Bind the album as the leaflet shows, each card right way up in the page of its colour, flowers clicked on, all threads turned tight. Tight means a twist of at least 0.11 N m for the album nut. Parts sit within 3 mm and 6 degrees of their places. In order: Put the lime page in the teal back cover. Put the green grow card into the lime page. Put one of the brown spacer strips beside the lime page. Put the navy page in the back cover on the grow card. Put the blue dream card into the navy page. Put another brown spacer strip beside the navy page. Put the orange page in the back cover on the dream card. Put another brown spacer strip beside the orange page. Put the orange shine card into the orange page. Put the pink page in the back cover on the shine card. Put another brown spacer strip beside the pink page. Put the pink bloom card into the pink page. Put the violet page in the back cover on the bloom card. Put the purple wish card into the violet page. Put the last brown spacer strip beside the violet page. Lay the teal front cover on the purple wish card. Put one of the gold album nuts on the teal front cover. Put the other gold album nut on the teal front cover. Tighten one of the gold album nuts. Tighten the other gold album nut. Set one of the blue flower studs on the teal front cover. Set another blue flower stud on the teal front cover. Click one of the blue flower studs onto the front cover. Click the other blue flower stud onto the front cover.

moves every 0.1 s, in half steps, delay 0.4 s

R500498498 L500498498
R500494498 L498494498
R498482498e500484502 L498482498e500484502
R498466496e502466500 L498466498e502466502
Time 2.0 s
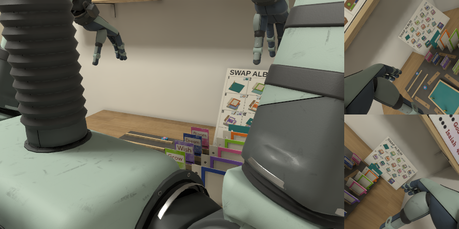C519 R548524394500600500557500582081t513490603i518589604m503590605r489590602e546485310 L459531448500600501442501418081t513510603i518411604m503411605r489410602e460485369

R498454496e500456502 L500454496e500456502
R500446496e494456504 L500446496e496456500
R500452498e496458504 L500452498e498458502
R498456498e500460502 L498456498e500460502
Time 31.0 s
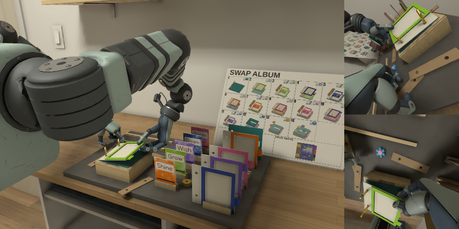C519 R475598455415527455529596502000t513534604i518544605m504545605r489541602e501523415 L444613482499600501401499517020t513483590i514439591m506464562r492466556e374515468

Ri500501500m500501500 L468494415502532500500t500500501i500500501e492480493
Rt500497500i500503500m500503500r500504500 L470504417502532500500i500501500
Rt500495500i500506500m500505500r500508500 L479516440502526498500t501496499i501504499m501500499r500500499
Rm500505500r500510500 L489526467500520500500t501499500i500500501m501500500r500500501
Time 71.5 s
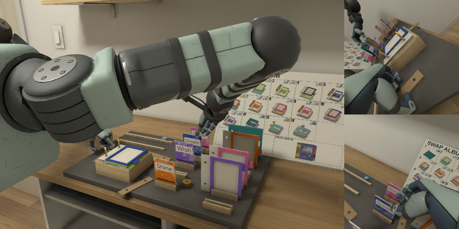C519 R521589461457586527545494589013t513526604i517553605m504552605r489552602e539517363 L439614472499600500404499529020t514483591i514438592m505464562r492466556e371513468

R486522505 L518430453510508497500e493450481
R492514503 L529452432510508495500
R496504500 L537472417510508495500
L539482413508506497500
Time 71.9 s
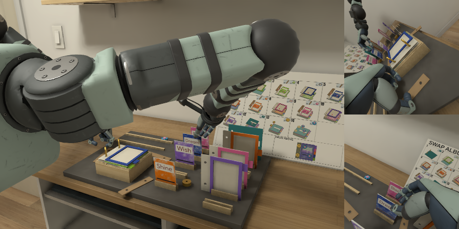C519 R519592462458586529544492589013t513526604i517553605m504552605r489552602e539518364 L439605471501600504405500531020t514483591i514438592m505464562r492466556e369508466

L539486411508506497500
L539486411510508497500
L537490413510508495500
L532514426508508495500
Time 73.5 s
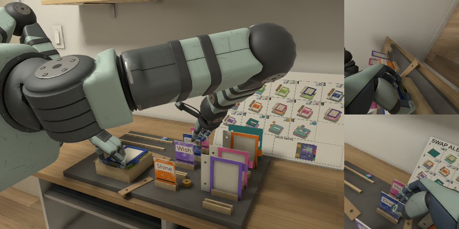C519 R517595462459586529545492589013t513526604i517553605m504552605r489552602e539519366 L458605433512596524411500545020t514483591i514438592m505464562r492466556e394504462

Rt500504500i500496500m500496500
Rt500504500i500496500m500496500 L498498500
Rt500499500i500495500m500496500r500499499 L498496498
Rt500504499i500499500m500500499r500498499 L495490492
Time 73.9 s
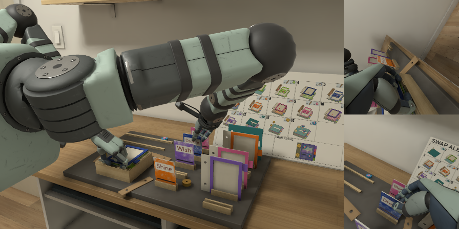C519 R517595463459586529545492589004t513531604i517549605m504547605r489546603e539519366 L459606435512596524411500546020t514483591i514438591m505464562r492466556e394505462

Rt501509497i500498499m500499499 L491476487498500500500
Rt501515495i500496498m500499499 L488450495496498502500e473462490
R496494498i500494497m500497499r501497499 L485434515492494503500
R496474500i499493497m500496498 L472452550490492503500
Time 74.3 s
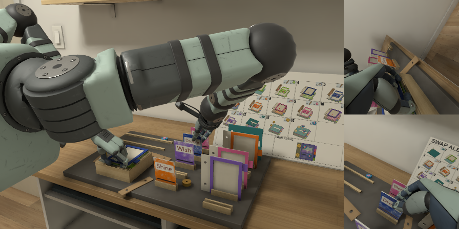C519 R517595463459586529544492589000t513532605i517544606m503544606r489544603e539519366 L459606435512596524411500545020t514483591i514438592m505464562r492466556e394505462

R492448503i499493497m500495498r501496498 L458478579490492505500
R477426508496500502500 L451494592490494505500
R463416511492498505500r500498499 L451498594490494503500
R458422505483498511500t501513495m501497499r500500501 L453500595490492503500
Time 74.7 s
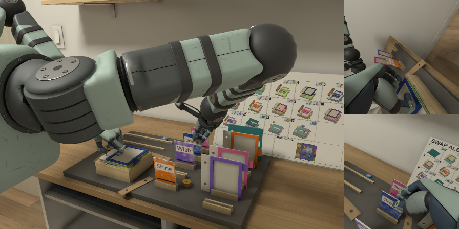C519 R517594462459586529544492589000t513535604i518544605m503545605r489544603e539519366 L456595437510597520410500543020t514483591i514438592m505464562r492466556e388497460

R458434497475498514500 L453506589492492503500
R460446493471498518500 L462526573492492505500
R458460493471498518500m500497498r500497499 L472548554490492505500
R454482492471496518500e483486535 L486560529492494503500
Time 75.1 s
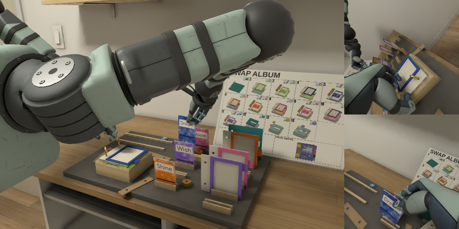C519 R512578464456586524544497590000t513535604i517545605m503543605r490542602e537511365 L446594457506599513407501538020t514483591i514438592m505464562r492466556e372497462

R453506490470496520500e487500537 L495562510494494504500
R449524488470498520500 L500558500494494502500
R447536488473498518500 L500550498496496502500
R445540488473498518500 L498530498
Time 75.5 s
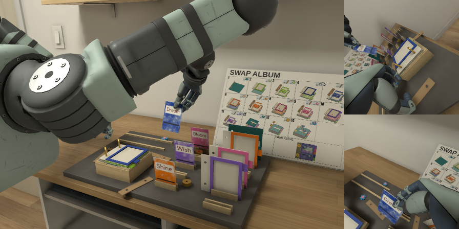C519 R502568462444583505541522588000t513535604i517545605m504543605r489542603e532501370 L439601471502600505405500532020t514483591i514438592m505464562r492466556e367502464

R445540488471498518500
R443540486471496518500
R445542486472496520500
R445542488472498520500
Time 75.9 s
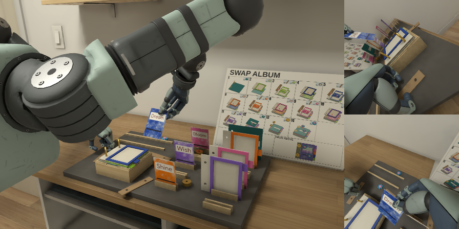C519 R490574460433573486535547581000t513535604i517545605m504543605r489541602e529502379 L439614472500600501404499529020t514483591i514438592m505464562r492466556e370512468

R449542488473498518500
R465540491477498514500
R480534494483498511500
R492520495491500507500
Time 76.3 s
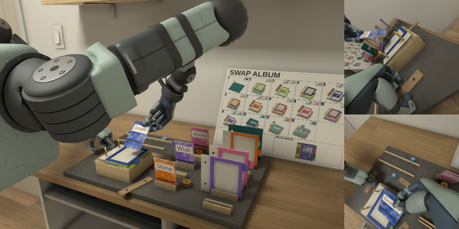C519 R478583457424557470524568569000t513535604i517545605m504543605r489541602e526507389 L438614472500600501404500529020t514483591i514438592m505464562r492466556e371513468

R498506496498500502500
hold
hold
hold
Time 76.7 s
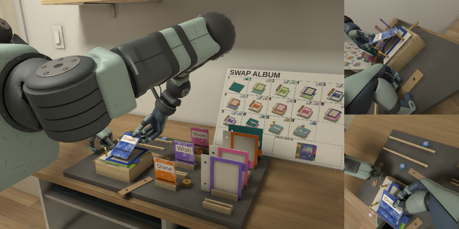C519 R471591455419544461516581557000t513535604i517545605m504543605r489541602e522515397 L439614472500600501404500529020t514483591i514438592m505464562r492466556e371513468

Rt500513495
R502498498
hold
hold
R500500498
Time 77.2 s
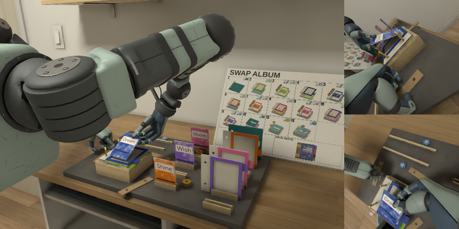C519 R471591455419543461515581557000t513535604i517545605m504543605r489541602e522515397 L439614472500600501404500529020t514483591i514438592m505464562r492466556e371513468

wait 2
R498500498500498502500 L500512498498500500500e502518504
R498502500500494502500 L502522498e506526506
R498504500500492502500 L502514498
R498504500500492502500 L500504498
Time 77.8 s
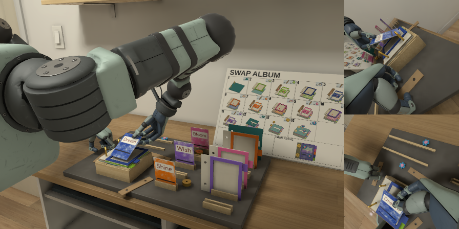C519 R471591455419543461516581557000t513535604i517545605m504543605r489541602e522515397 L439614472500600501404500529020t514483591i514438592m505464562r492466556e371513468

R498504498500494502500
R498502498500494502500
R498504500
R498508498
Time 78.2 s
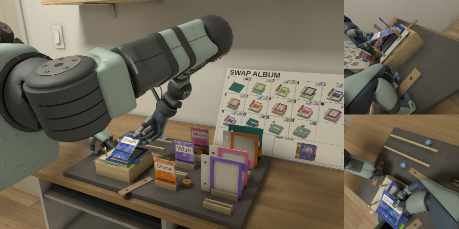C519 R471592455420542458512581557000t513535604i517545605m504543605r489541602e521516399 L439617472500600500404500529020t514483591i514438592m505464562r492466556e371516469

R502506496
R504502494500500498500t499512495
R502500494498500496500
R498500496498500496500 Li499500500
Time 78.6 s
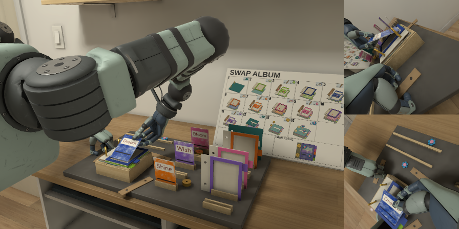C519 R471593455421541454509581557000t513535604i517545605m504543605r489541602e519517400 L439617472500600500404500529020t514483591i514438591m505464562r492466556e371516469

R496504500498500496500
R496506500
R498508500498500498500
R498508500
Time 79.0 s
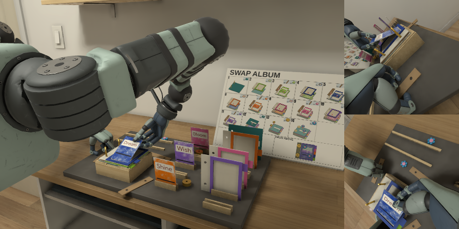C519 R472594455422542454510582557000t513535604i517545605m504543605r489541602e519517400 L439617472500600500404500529020t514483591i514438591m505464562r492466556e371516469

R498506500500500498500
hold
hold
hold
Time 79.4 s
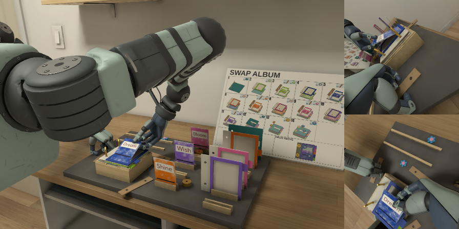C519 R471595455423543453512582556000t513535604i517545605m504543605r489541602e518517402 L439617472500600500404500529020t514483591i514438591m505464562r492466556e371516469

Rt499506498i500496498m500498499r500499500 Lt500496500i500503500
Rt500499500i500499500m500499500r500499500 Lt501495500i501505500
Ri500501500m500501500r500501500
Lt500497500i500505500
Rt500500499i500501500m500502500r500502500 Li500505501
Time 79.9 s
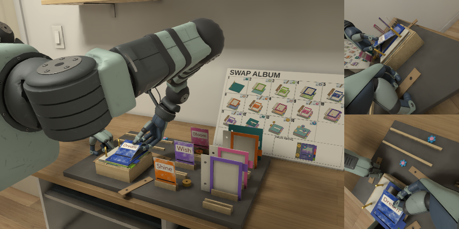C519 R471596456423544453513582556000t513535604i517545605m504543605r489541602e517517402 L439617472500600500404500529020t514483591i514438591m505464562r492466556e371516469

Rt500499500i500501500m500502500r500502500 Lt500498500
Rt500495500i500505500m500505500r500506500 Lt500498500i500505500
Rt499493500i500506499m500506500r500509500 Lt500497500i501506500
Rt500495500i500504500m500505500r500509500 L498500500t500501499i500502499
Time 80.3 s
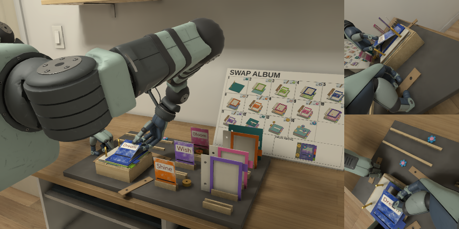C519 R471596456423544453513582556000t513533604i517547606m503544605r489541602e517517402 L439617472500600500404500529013t514478591i514443591m505464562r492466556e371516469

Rt500497500m500504501r500508500 Lt500498498i501503498m500500499r500500499
Rm500504501r500508501 Lt501496498i501504497m500500497r500500497
Rr500508501
R504500504r500508501 Lm500500497
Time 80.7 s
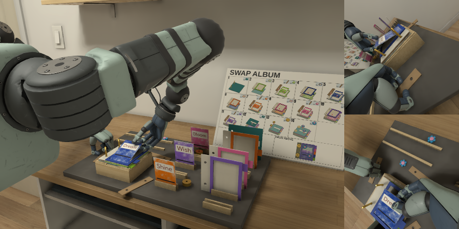C519 R471596455423544453513582556007t513529604i517551605m503548605r489546602e517517402 L439617472500600500404500529009t514477591i515447593m505464562r492466556e371516469

R509498517r500508501 Lm500500497r500500498
R514496527r499508502 Lr500500498
R518492531m500499500 Lm500500497r500500498
R530478522504500500500r499502501 L500492498
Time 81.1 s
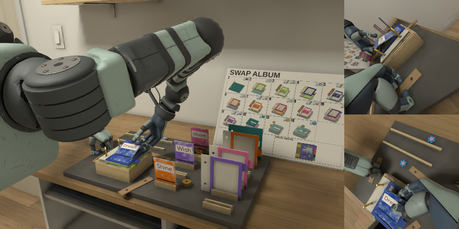C519 R471596455423544454513582556013t513527604i517553606m504552605r490549601e517517402 L439617472500600500404500529009t514477591i515447592m505464559r492466553e371516469

R550458506510502497500r500497500 L500478498r500499498
R573452492519504493500r500495499 L503454492500502500500
R592460479525506492500 L509428485498504502500
R600470474529508490500 L516412473496508502500
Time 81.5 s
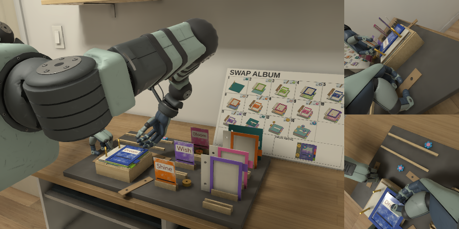C519 R474595461423544453513582556014t513527604i517553606m503553605r489557603e514518405 L439617472500600500404500529009t515477591i515447592m505463556r492466551e371516469

R602474476529508490500 L525408462496512502500t500496498m500499499r500499499
R602474478529506490500e541494435 L534420450494514502500
R602474476529506488500e539500433 L543442437494516504500
R600474476529506488500 L541476437494514504500
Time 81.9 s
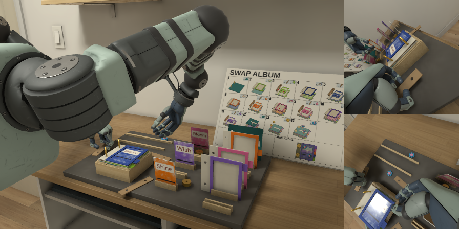C519 R489586461424552462518574565013t513527604i517553606m503552605r489553602e521511397 L440608471500600500405500531009t515477591i515447592m505464555r492465549e370509467

R602472478529506490500 L532514450496512502500
R600474478529508490500 L516530469
R598476478529508490500 L505518488498502498500
R598486476529506490500 L498504498
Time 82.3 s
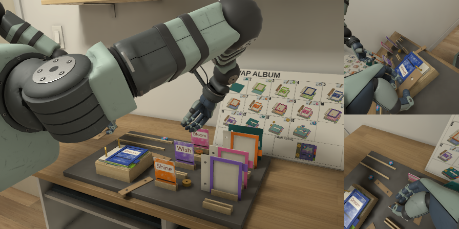C519 R512581456427565479527556579013t513527604i517553606m503552605r489553602e531508380 L447591460497600496408499540010t515477591i515447592m505463554r492464548e373497462

R598500476529508488500
R598518478529508488500
R596532477529508490500
R578540482527506492500
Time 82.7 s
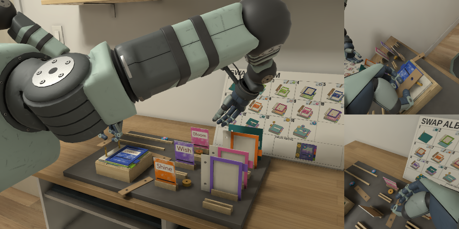C519 R535576452432573499535534587013t513527604i517553606m503552605r489553602e537509366 L452594453496600494411500545010t515477591i515447592m505463554r492464548e379499463

R547538490523506492500
R520526496517504493500
R504510498
hold
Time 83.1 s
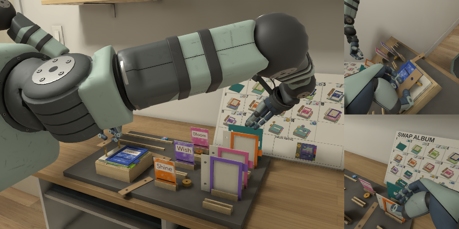C519 R558579447438576519542512590013t513527604i517553606m503552605r489553602e540517358 L452594453497600494411500545010t515477591i515447592m505463554r492464548e379500463

hold
hold
hold
hold
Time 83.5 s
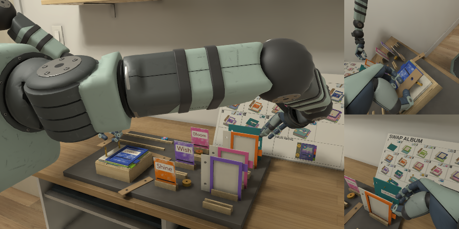C519 R565586446442576529544499590013t513527604i517553606m503552605r489553602e541524356 L452594453497600494411500545010t515477591i515447592m505463554r492464548e379500463

R492496499
hold
hold
hold
L498504500504502500500
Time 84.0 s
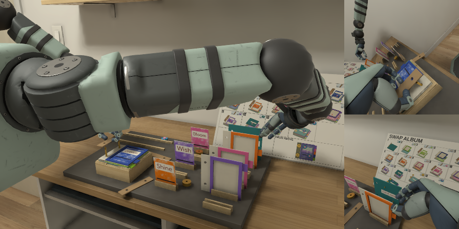C519 R565586447442576530544499590013t513527604i517553606m503552605r489553602e541524356 L452594453497600494411500545010t515477591i515447592m505463554r492464548e379500463

L498508500506502500500e506506500
L498510498504502500500e506510502
L498510498504502500500e508508503
L498510500
L498510500
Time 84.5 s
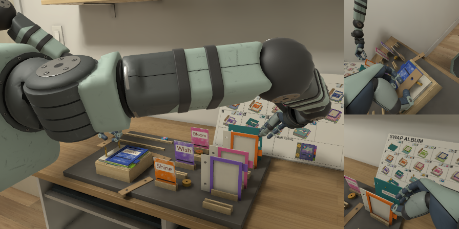C519 R565586447442576530544499590013t513527604i517553606m503552605r489553602e541524355 L452595453497600495411499546010t515477591i515447592m505463554r492464548e380500463

L498506500
hold
hold
L498510498
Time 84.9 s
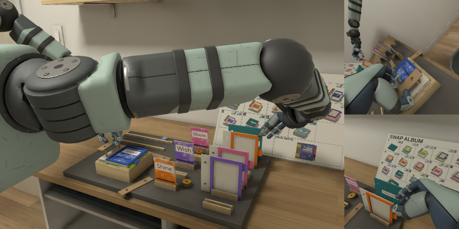C519 R565586447442576530544499590013t513527604i517553606m503552605r489553602e541524355 L452597453496600498412498547010t515477591i515447592m505463554r492464548e381501463

L498520500
L498524500
L498520500
L496512498
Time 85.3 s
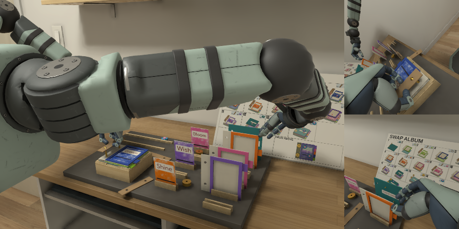C519 R565586447442576529544499590013t513527604i517553606m503552605r489553602e541524355 L452598453496600498412498547010t515477591i515447592m505463554r492464548e381502463

hold
hold
hold
R488510505 Lt499497498i500503499
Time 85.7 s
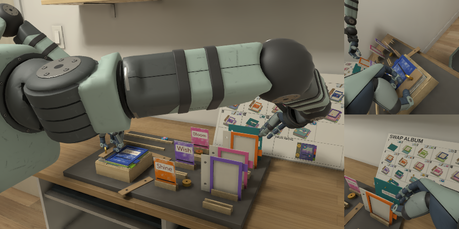C519 R565586447442576529544499590013t513527604i517553606m503552605r489553602e541524355 L452603453496600498412498547010t515477591i515447592m505463554r492464548e383505465

R477522510500500498500 Lt500499500i500501500
R473526512 Lt500501500i500499500
R475522510
R484512505 Lt500502500i500499500
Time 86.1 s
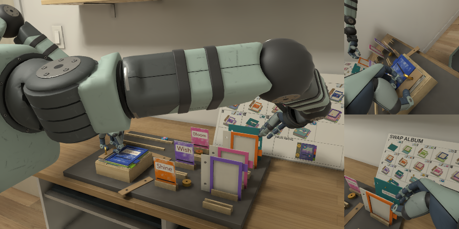C519 R565586447442576530544499590013t513527604i517553606m503552605r489553602e541524355 L452604453496600498412498547010t515477591i515447592m505463554r492464548e383505465

Lt499504500i499495500m500501503r500501503
Lt499506500i499493500m500501506r500501504
R498498498 Lt499504500m500501506r500501505
Lm500500505r500501504
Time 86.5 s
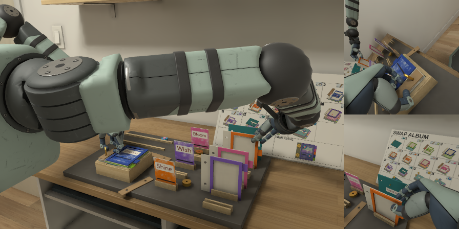C519 R560591449443576529544499590013t513527604i517553606m503552605r489553602e541526357 L452604453496600498412498547010t515477591i515446592m505463554r492464548e383505465

L498496500r500501503
L498484500
L498468498m500500501
L503446490
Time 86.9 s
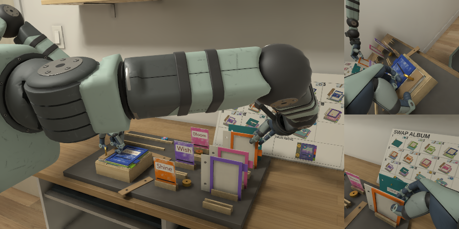C519 R560592449443576530544498590013t513527604i517553606m503552605r489553602e541526357 L452604453496600498412498547018t514483591i514440592m505464559r492465552e383505465

L508430481
L521432460500502498500
L535448439502506496500
L542488427506512494500
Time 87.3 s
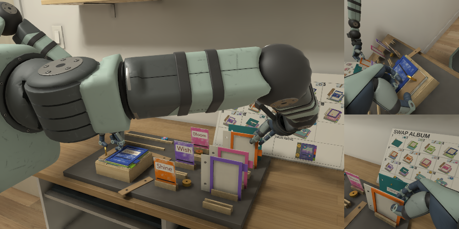C519 R560592450443576529544499590013t513527604i517553606m503552605r489553602e541526357 L452600453496600498412498547019t513483591i514439592m505464562r492466555e382503464

L544528423511518491500e560516497
L540552427513520489500
L533564434513522487500
L528574444513522487500
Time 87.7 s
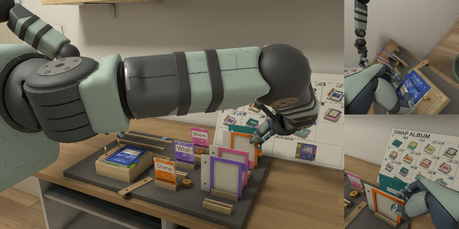C519 R560592449443576530544498590013t513527604i517553606m503552605r489553602e541526357 L457587445497600499413498549019t513483591i514439592m505464562r492466555e383493459

L522580454513520487500
L513572467511516489500
L505556482509512493500
L501530492504508496500
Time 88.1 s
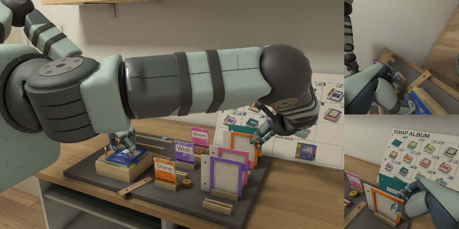C519 R560592449443576529544499590013t513527604i517553606m503552605r489553602e541526357 L466597429505600507421499561019t513483591i514439592m505464562r492466555e397499458

L498510498502502498500
hold
hold
L496506502500502500500
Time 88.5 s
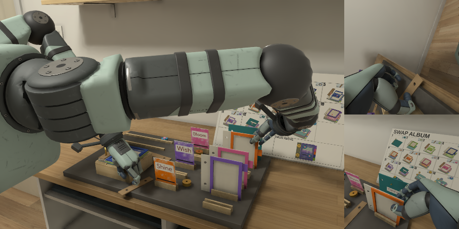C519 R560592449443576529544499590013t513527604i517553606m503552605r489553602e541526357 L470612422514598514430500571019t513483591i514439592m505464562r492466555e408511458

L496516502
L496516502498502500500
L498512500
L498506500
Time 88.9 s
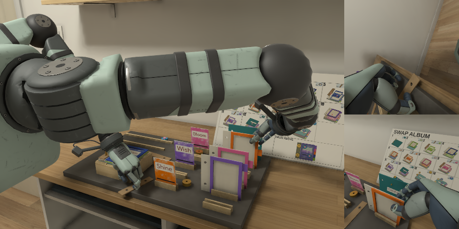C519 R560592449443576530544498590013t513527604i517553606m503552605r489553602e541526357 L471614422515598515430500572019t513483591i514439592m505464562r492466555e409512458

hold
Li500499500
hold
hold
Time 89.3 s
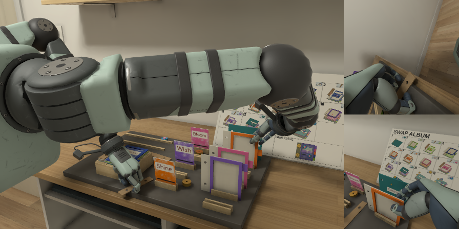C519 R560592449443576530544499590013t513527604i517553606m503552605r489553602e541526357 L470617422515598514431500573019t513483591i514439592m505464562r492466555e409515458

Rt500501500i501498500m500498500r500499500 Lt500498500i500501500
Rt500504500i501494500m500495500r500495500 Lt501495500i501505500
Ri500494500m500495500
Rt500504500i500494500m500495500r500495500 Li501505500
Rt500504501i500494500m500495500r500495500 Li500505501
Rt500504500m500495499r500495500 Lt500498500
Rt500505500i500496499m500496500r500496500 Lt500498500i500505500
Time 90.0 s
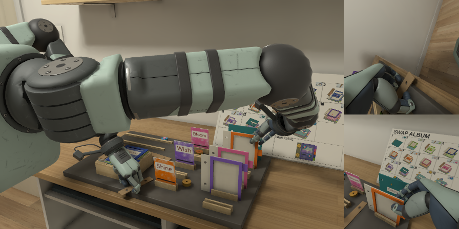C519 R560592449443576530544499590008t513529604i518549606m503549605r489550602e541526357 L470617422515598514431500573015t514480591i514441591m505464562r492466555e409515458

Rt500504498m500499499r500495500 Lt500497500i501505500
Rt500509497i499494498m500498499r501495500 Lt500498500i500503500
Rt501514495i499492497m500497498 Lt500499499i500503499
Rt501514495i499491497m500496498 Lt500497498i501504498m500500497r500500498
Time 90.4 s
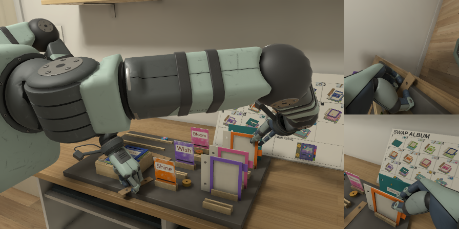C519 R560592449443576530544498590000t513532605i518544606m503544606r489544602e541526357 L470617422515598514431500573010t514477591i514445592m505464562r492466555e409515458

Rt501512496i499492497
Rt500510496i499493497 Lt501496498i501505498r500500497
Rt500510497 Lm500500497
R496494498 Lr500500498
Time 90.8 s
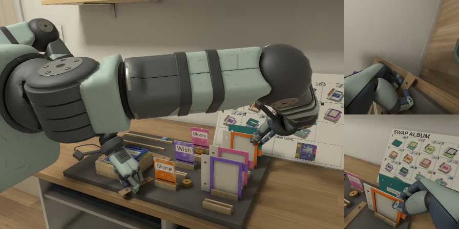C519 R560592449443576530544498590000t513533605i518543606m503544605r489540603e541526357 L470617422515598514431500573009t514477591i515446592m505464562r492466555e409515458

R496470500t501511496i499496498m500498499 Lm500500497r500500498
R494442502
R486416505
R477402508498500502500 L496498500m500499498r500499498
